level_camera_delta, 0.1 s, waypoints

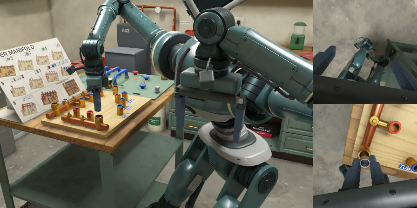R -212 425 1001, 1 100 -1, -9 1 100, 19. L 104 289 557, 0 100 -1, -88 0 47, 110. Base. Camera 1399, 0 39 92, 100 0 0

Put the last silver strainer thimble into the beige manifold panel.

R500502500500500500497 L499501500500501500500 B501500500
